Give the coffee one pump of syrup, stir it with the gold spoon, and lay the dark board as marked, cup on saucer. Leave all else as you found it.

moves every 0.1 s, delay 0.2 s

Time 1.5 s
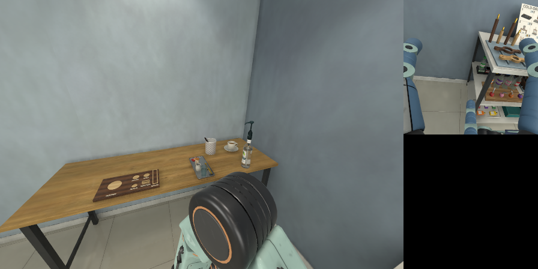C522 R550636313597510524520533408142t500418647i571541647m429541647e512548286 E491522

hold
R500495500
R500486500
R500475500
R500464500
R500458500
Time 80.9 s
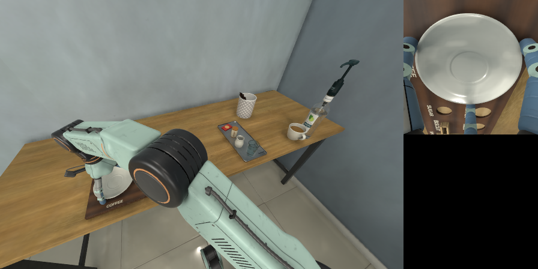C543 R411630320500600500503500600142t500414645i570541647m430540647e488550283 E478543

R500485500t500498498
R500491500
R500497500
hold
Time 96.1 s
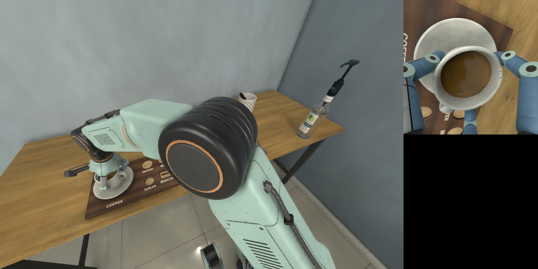C543 R410621321468594510482484597070t500451646i536519646m465518646e504533280 E478543

hold
hold
hold
hold
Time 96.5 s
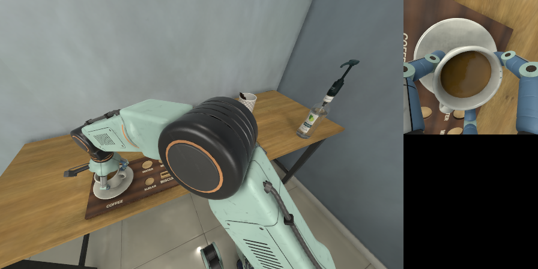C543 R410621321468594510482484597070t500451646i536519646m465518646e504533280 E478543

hold
hold
R500500500t500507499i496497499m506494498
Rt500502500i498499500m502498500
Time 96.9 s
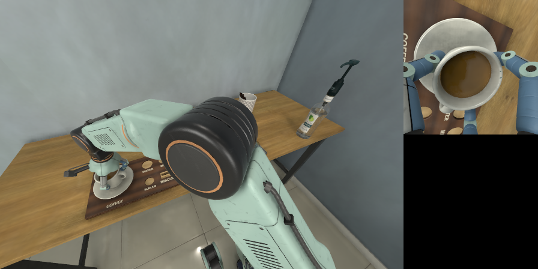C543 R410621321468594510482484597070t500451646i536519646m465518646e504533280 E478543

R500499500t500499500i501501500m499500500
R500497500t500497500i503502500m497501500
R500488500t500495500i505502500m496502500
R502477501t500483500i517511500m481512500
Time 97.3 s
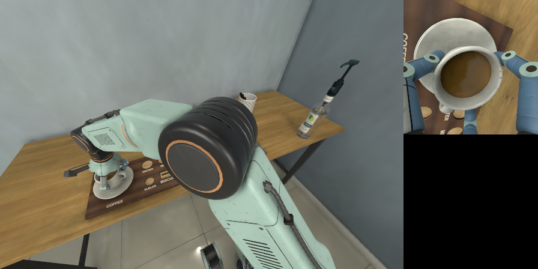C543 R410621321468594510482484597072t500450647i537519646m464519646e504533280 E478543

R513465504499502500500t500482499i516511500m481513500
R526459509498505500500t500491500m487509500
R544472515498509500500t500502500i504504500m496503500
R558490519497512499500i501501500
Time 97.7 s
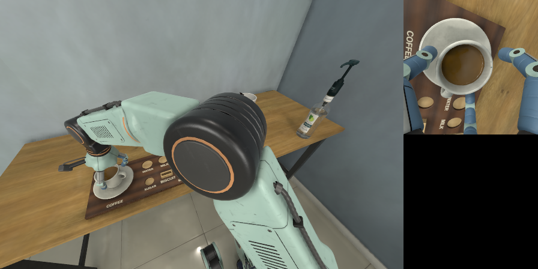C543 R413612322468594510483484597104t500435647i550528647m449528647e508530278 E478543

R564499519497513499500t500504500m501500500
R567500518497513500500
R568500517498513500500
R566501516498513500500
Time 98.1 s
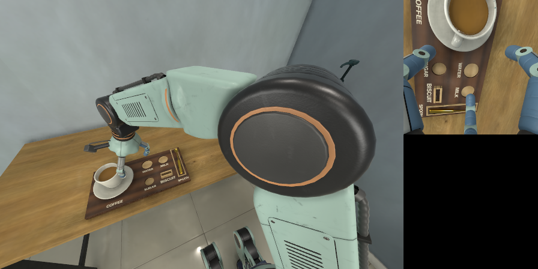C543 R435604329469595511499488599110t500437647i554531647m445531647e523521275 E478543

R566501516498514500500
R567501516499515500500
R568500516499515500500
R568500516499515500500
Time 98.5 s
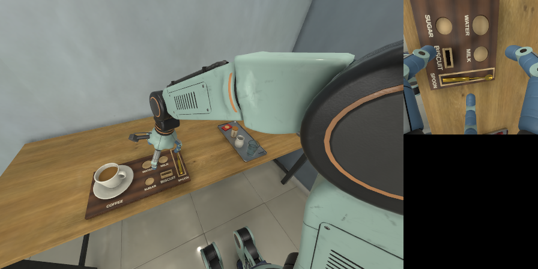C543 R465605336470594514519491598109t500438647i554531647m446531647e538514268 E478543

R567500516500515500500
R568501516500515500500
R568501515501515500500
R567501516501516500500
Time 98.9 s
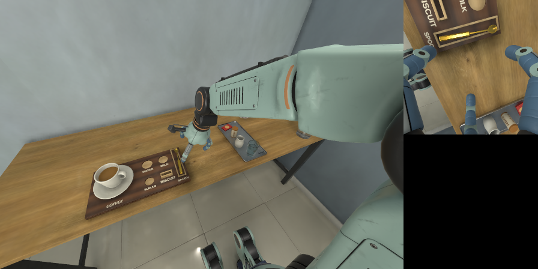C543 R494605343472594519540493591109t500438647i554531647m446531647e546511259 E478543

R567501517502517500500
R567502517502518499500
R568502517502519499500
R566503516503519500500
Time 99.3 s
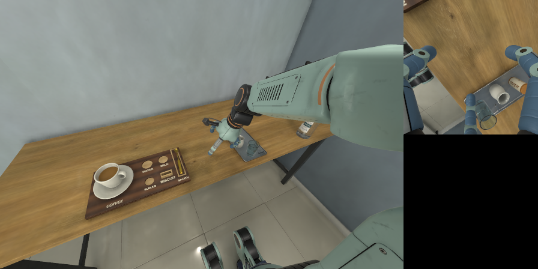C543 R523605349475593527561493579109t500438647i554531647m446531647e545510254 E478543

R565503516504519500500
R557504514504518499500
R540508510503513499500
R524511506502508499500
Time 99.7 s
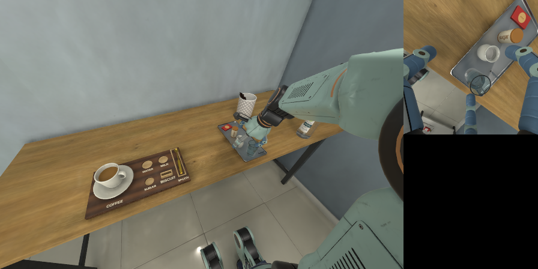C543 R552606356483592536580491559109t500438647i554531647m446531647e544511258 E478543

R511509503
hold
hold
hold
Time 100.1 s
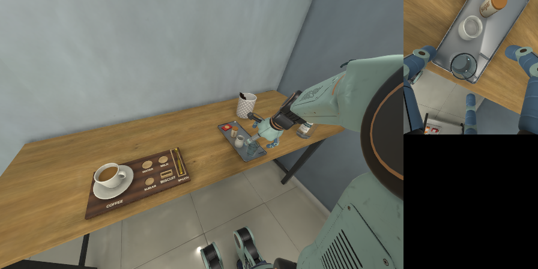C543 R564609359489591541588489547109t500438647i554531647m446531647e545512262 E478543

R501506500t500505500i495497500m504497500
R502514499t500511500i490494500m510494500
R501520500i490494500
R500523500t500507500i490494500m510495500
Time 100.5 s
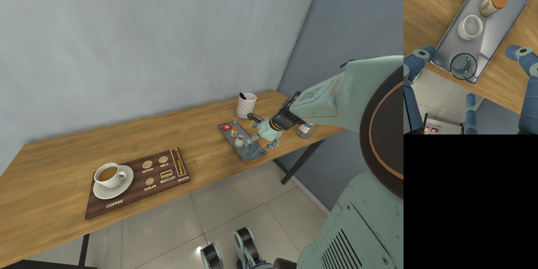C543 R564610359489591541587489547107t500439647i553531647m447531647e545512262 E478543

R500523500t500504500i490494500m510494500
R501521500t500504500i490494500m510494500
R500516499t500506500i489494500m510494500
R500510499t500511500i489494500m511494500
